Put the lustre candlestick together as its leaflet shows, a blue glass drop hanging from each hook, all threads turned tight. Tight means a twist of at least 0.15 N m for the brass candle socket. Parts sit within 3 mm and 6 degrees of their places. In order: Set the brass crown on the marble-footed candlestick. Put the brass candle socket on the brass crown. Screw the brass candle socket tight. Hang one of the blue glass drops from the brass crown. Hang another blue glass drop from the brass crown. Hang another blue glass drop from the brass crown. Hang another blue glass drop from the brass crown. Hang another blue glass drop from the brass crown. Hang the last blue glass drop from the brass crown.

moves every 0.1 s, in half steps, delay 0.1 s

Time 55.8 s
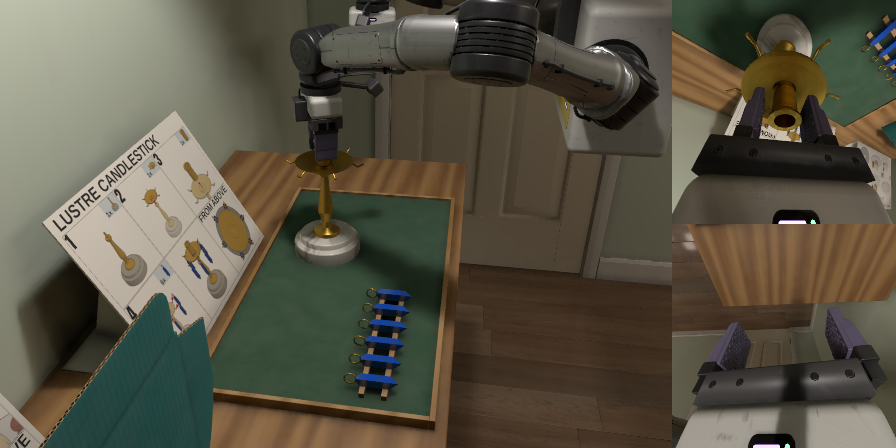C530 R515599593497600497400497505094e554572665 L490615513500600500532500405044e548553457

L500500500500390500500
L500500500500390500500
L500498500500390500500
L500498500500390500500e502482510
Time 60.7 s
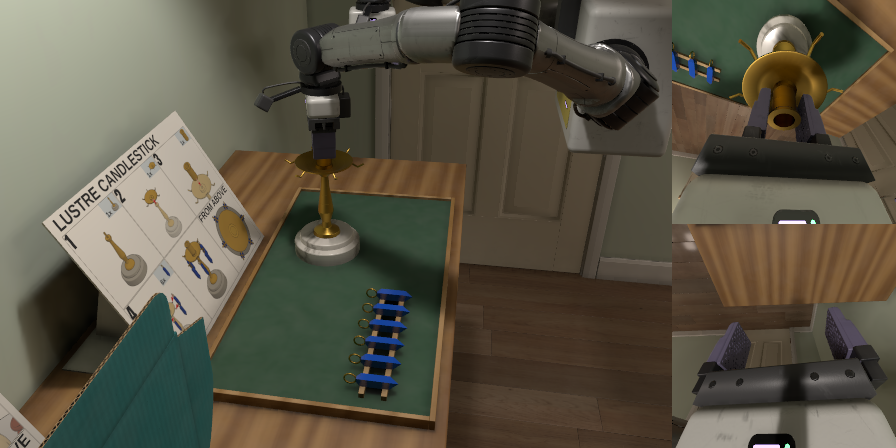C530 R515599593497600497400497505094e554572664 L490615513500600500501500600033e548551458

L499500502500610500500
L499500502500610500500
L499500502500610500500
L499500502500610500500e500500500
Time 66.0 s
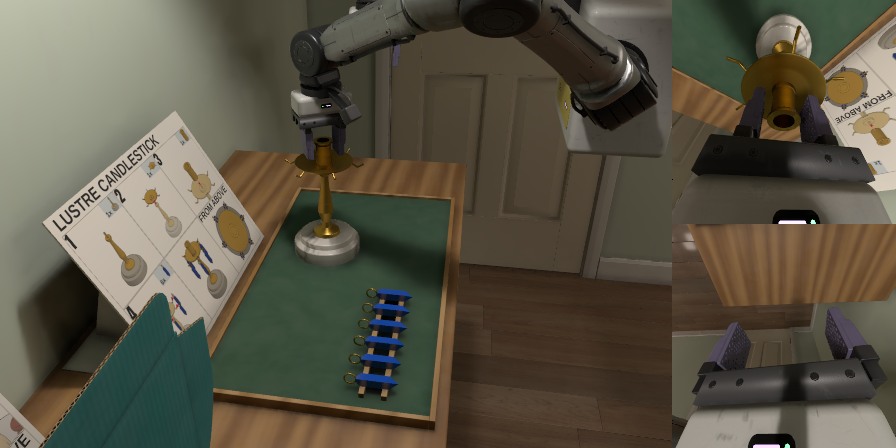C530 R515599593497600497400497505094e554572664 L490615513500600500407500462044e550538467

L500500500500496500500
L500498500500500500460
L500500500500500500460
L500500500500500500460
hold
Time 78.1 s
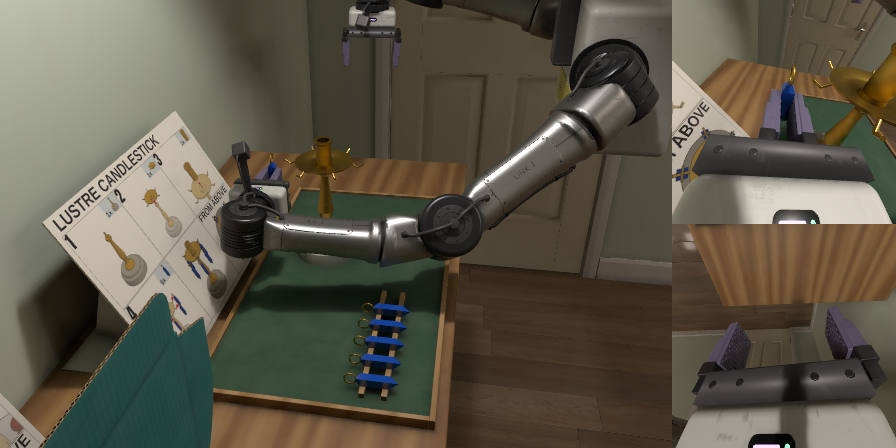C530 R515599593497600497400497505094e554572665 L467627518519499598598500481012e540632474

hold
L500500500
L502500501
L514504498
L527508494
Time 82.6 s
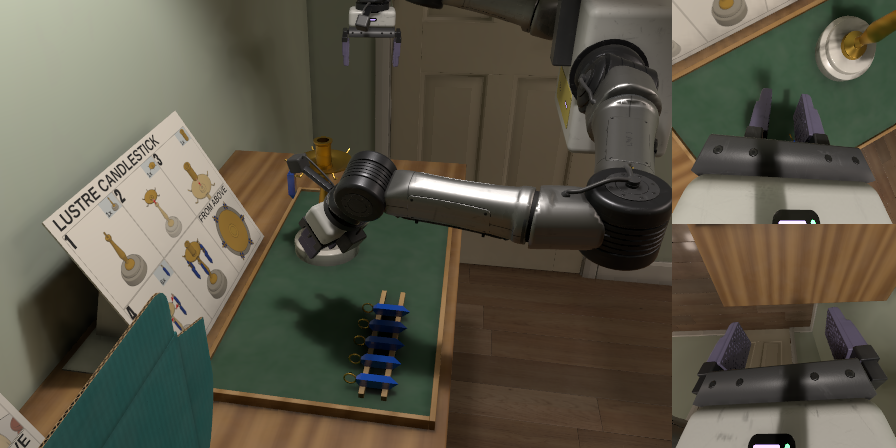C530 R515599593497600497400497505094e554572665 L488634468459580544573500568030e585599424

L542510479481472478500
L543512482482472477500
L545512483482474477500
L544516485485474476500
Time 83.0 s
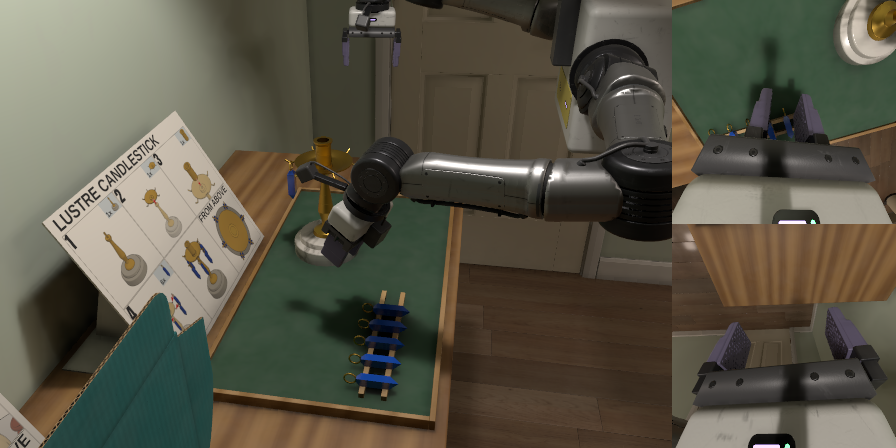C530 R515599593497600497400497505094e554572665 L497636464466591524558500582030e588589422

L544518485485472474500
L542524488485472474500
L542526490487474475500
L539534491490474474500
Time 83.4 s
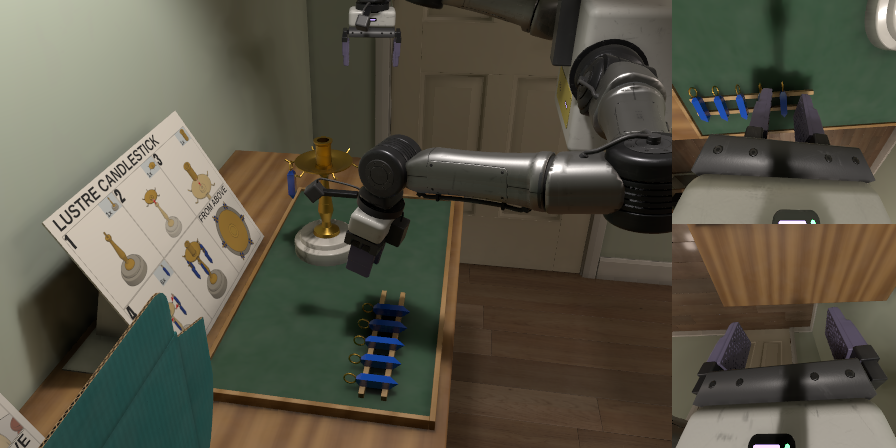C530 R515599593497600497400497505094e554572665 L505640461478597510542500591030e589586422

L534540493491474472500
L524544495494478475500
L515540500495482482500
L507526499496490489500
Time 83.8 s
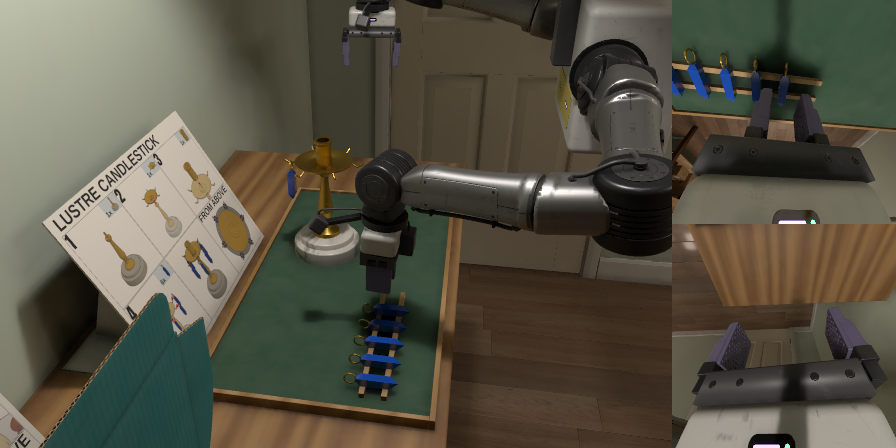C530 R515599593497600497400497505094e554572665 L513649460497600501523500597030e587594422

hold
hold
L500500500
L502504501
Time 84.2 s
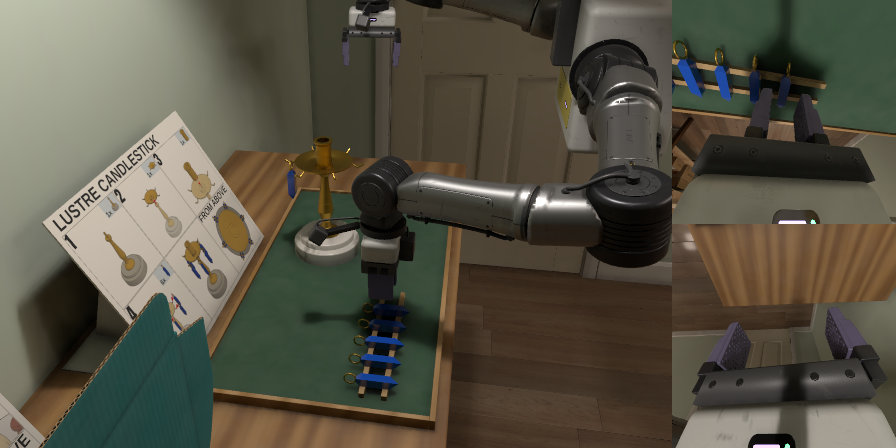C530 R515599593497600497400497505094e554572665 L513651459500600500521500598030e586598423

L512514499
L519526497
L520540496
L512546497
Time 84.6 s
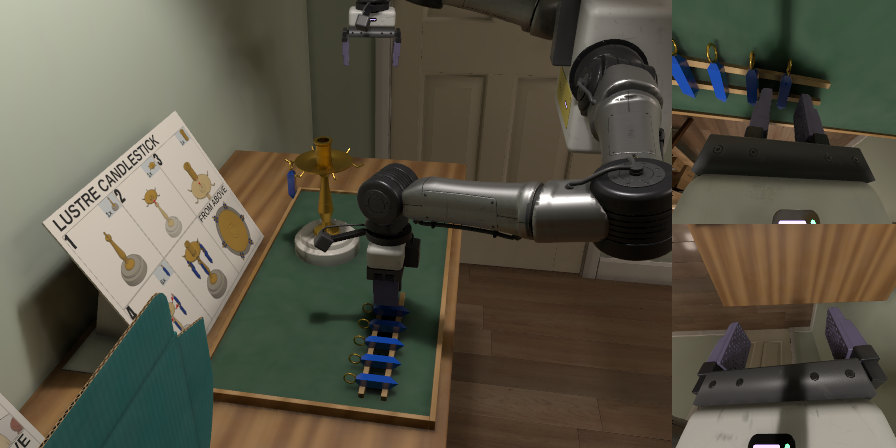C530 R515599593497600497400497505094e554572665 L516655459500600500521500598030e587595422

L505534498
L502520501
L500508500
L500504500
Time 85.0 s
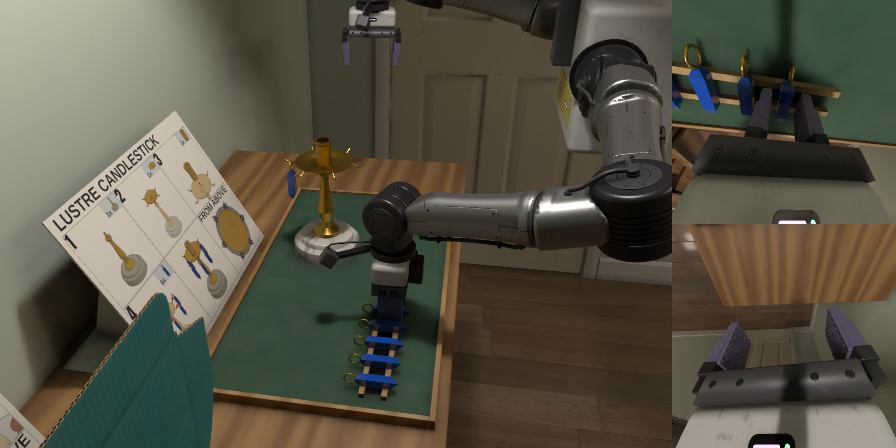C530 R515599593497600497400497505094e554572665 L517662459500600500521500598030e587596422

hold
L500500500500500500470
hold
hold
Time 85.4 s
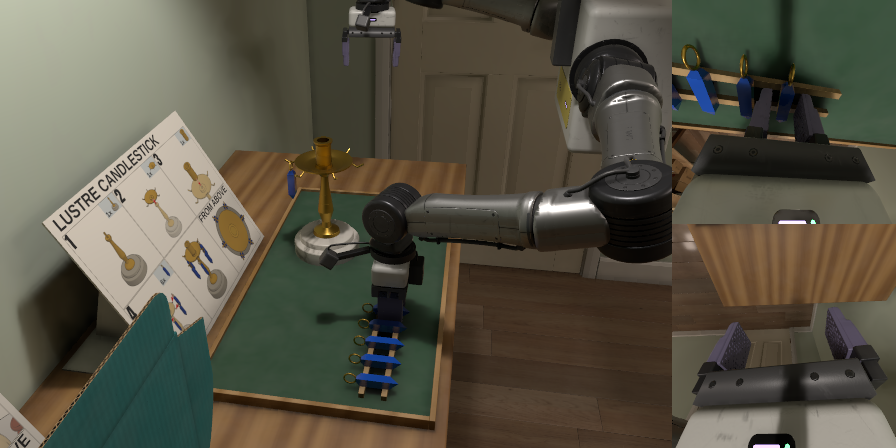C530 R515599593497600497400497505094e554572665 L517662459500600500521500598030e587596422

hold
hold
hold
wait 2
L500478500
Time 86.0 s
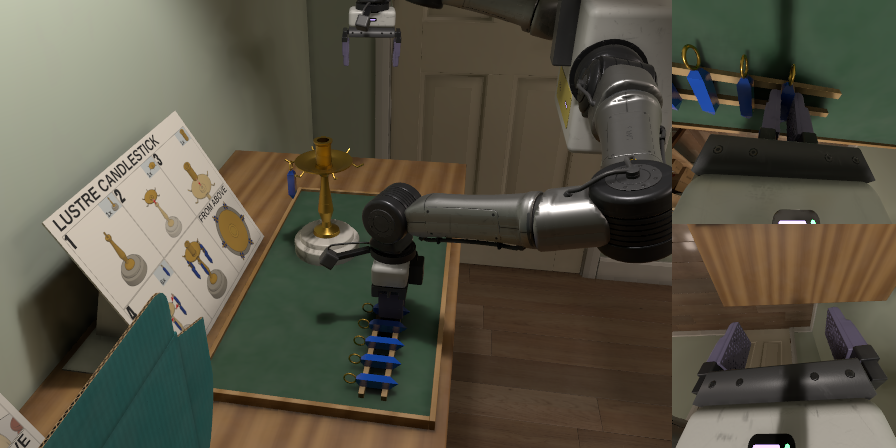C530 R515599593497600497400497505094e554572665 L517662459500600500521500598012e587596422

L500458500501500503500
L496458500504502511500
L490468502506506520500
L483470508507510527500
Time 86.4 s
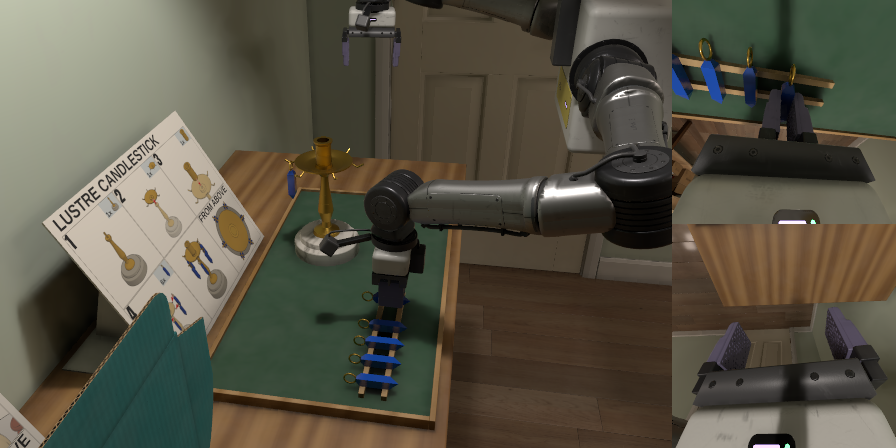C530 R515599593497600497400497505094e554572665 L517655459497600501521500598012e588589422

L475466511509512535500
L467466514510512537500
L461466518512512536500
L454468523512514536500
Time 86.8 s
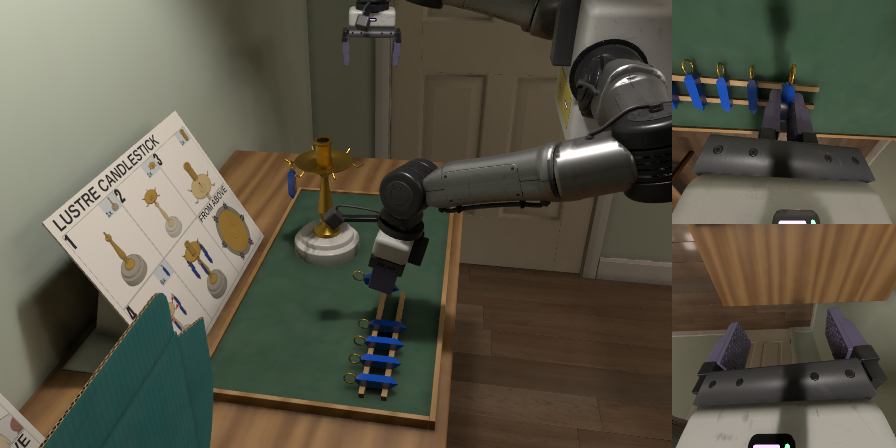C530 R515599593497600497400497505094e554572665 L512649461474596507529500596012e592575422

L451470526512514536500
L447472529515512535500
L445472530517512536500
L446472533517512536500
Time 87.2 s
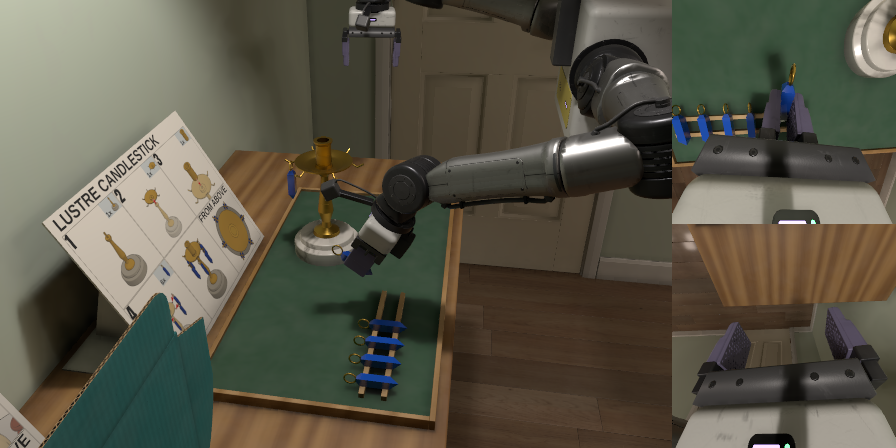C530 R515599593497600497400497505094e554572665 L501642466452585520538500593012e592576422

L445474535515512535500
L444474536516512533500
L445476539518512534500
L449478541520512533500
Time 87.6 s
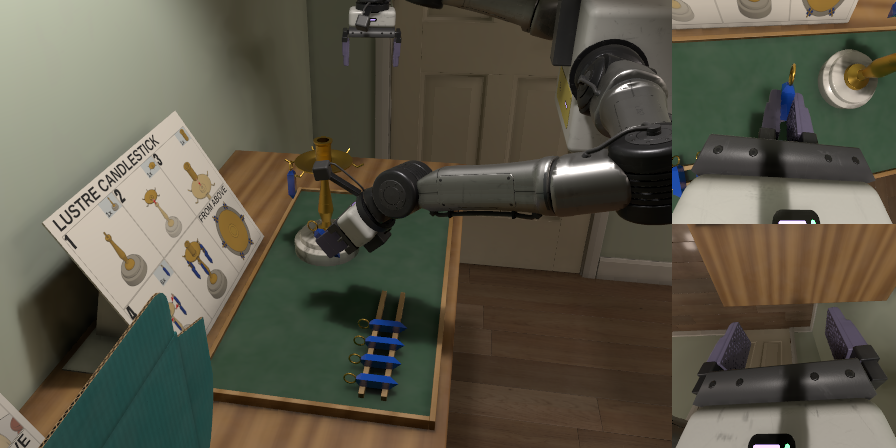C530 R515599593497600497400497505094e554572664 L490637474435567534546500589012e590585421

L453480542520512533500
L455482541520512533500
L461482542521512531500
L468484543521512531500
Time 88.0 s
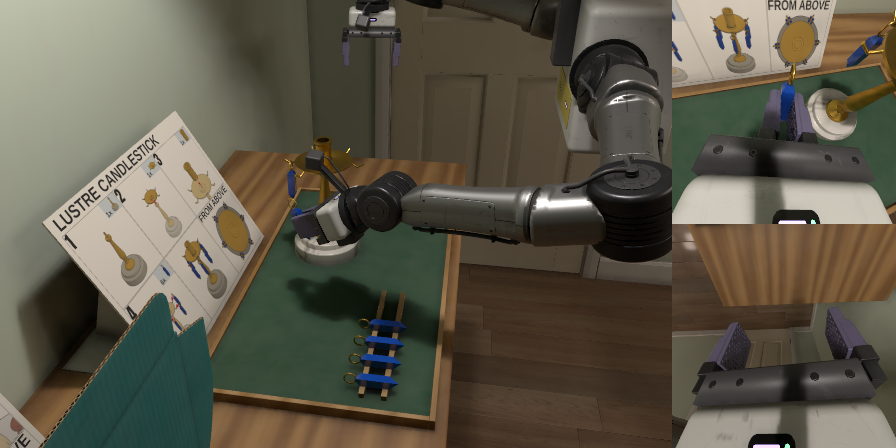C530 R515599593497600497400497505094e554572664 L479632482425544549554500584012e586598423

L474484543521512531500
L485488544522512530500
L494490539522512530500
L501494531520510524500
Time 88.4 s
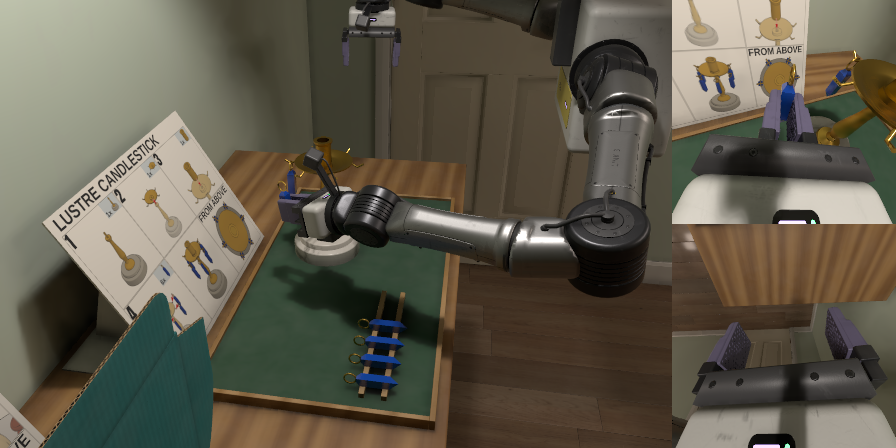C530 R515599593497600497400497505094e554572665 L474629492422518560561500579012e583615428

L505496522516508518500
L503496512508504510500
hold
hold
